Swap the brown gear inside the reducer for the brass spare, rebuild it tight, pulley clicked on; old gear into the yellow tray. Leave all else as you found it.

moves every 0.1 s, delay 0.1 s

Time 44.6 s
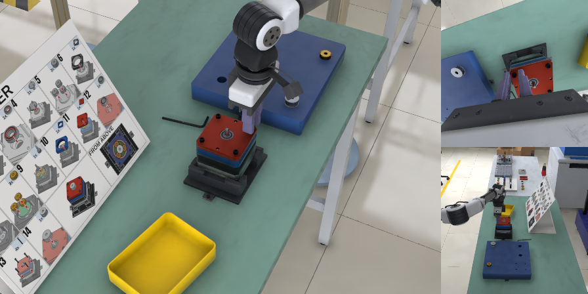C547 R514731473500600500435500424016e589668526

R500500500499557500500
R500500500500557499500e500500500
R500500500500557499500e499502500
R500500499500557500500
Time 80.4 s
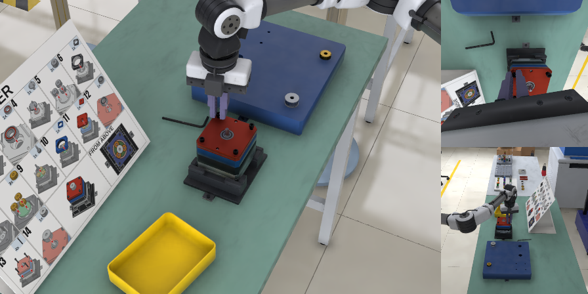C547 R498731481500600500600500497008e578685523

R501501502500443500500e501503501
R501501501501443501500
R501501501501443501500e499503500
R500501501501443500500
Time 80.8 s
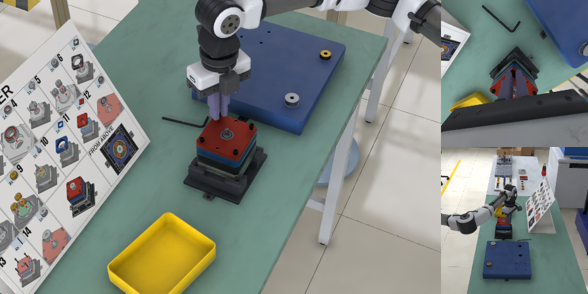C547 R499731481500600500578500563008e578686523

R500501502500443500500e501503501
R500501502500443500500
R500501501500446500510e500502500
R500501501501458500509
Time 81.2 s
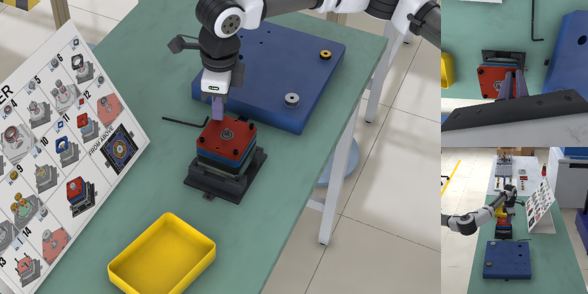C547 R499731481500600500497500600008e578688523

R500501501501473501500
R500501501500487500500
hold
R500500500500499500500
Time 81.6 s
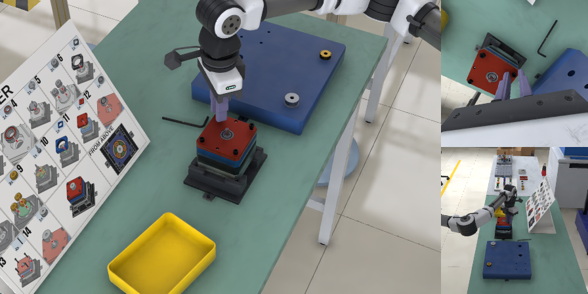C547 R499731481500600500464500593017e578688523

hold
hold
hold
R500500500500523500500e500498500
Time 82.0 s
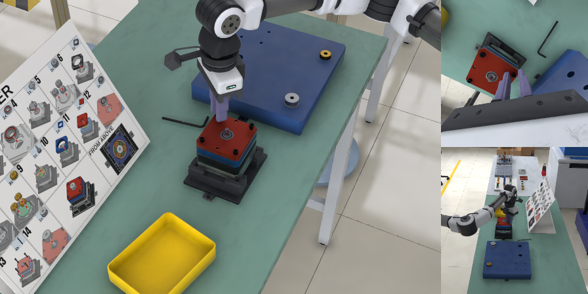C547 R499731481500600500463500593017e578688523

R500500500500546500500
R500500500500557500500e501494500
R500500500500557500500
R500499500500557500500e501494500
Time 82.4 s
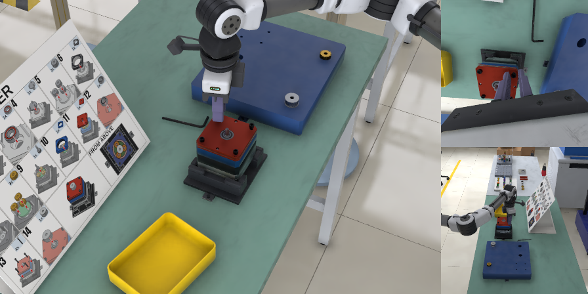C547 R499731481500600500524500597017e578688523

R500500499499557499500
R500500500499557499500e501495500
R500501500500557499500
R500500500500557500500e501494500
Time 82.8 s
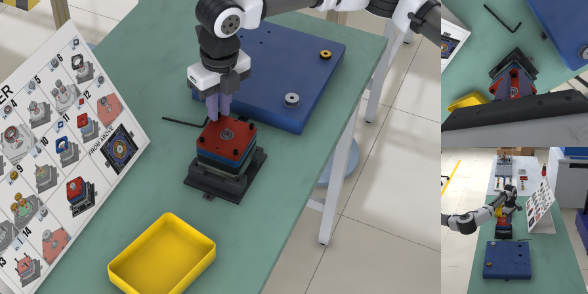C547 R499731481500600500587500549017e578686523

R500500499500557500500
R500499500500557500500e501494500
R500500500500557499500
R500500500500558499500e502494500
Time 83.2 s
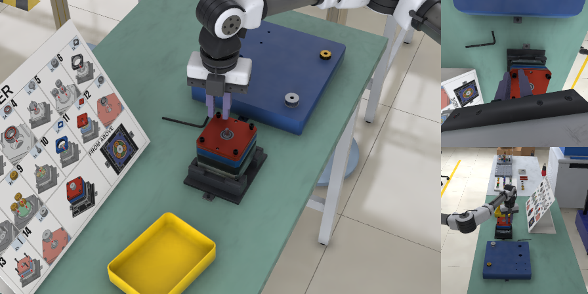C547 R499731481500600500596500470017e579684523

R500500500500558500500
R500499500500557500500e502493500
R500500500499557500500
R500500500499557500500e501491499
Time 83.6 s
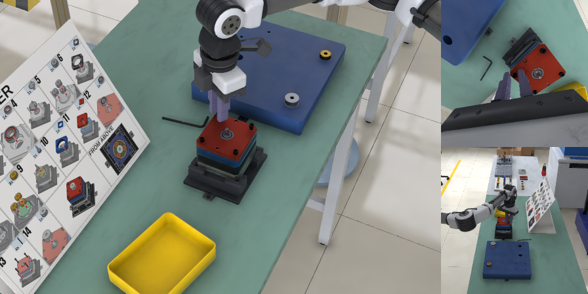C547 R499731481500600500534500406017e579681523

R500501500500557499500
R500499500500557499500
R500500500499557500500e500494499
R500500500500557500500
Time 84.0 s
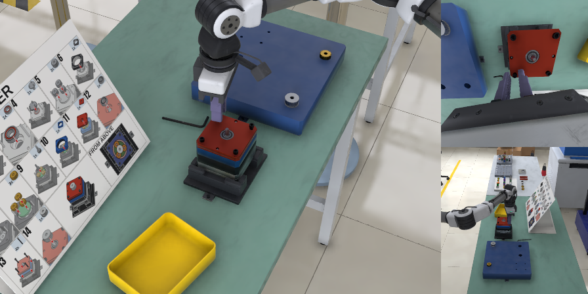C547 R499731481500600500464500407017e579679523

R500500500500557500500e501489498
R500499500500557500500
R500500500500557500500e502489498
R500500500499557500500
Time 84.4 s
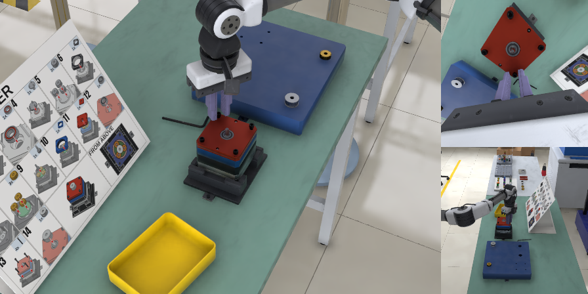C547 R499731481500600500407500462017e580675522

R500500500499557500500e502490498
R500500501500558500500
R499499500500555500483e500488496
R500500499500542500500
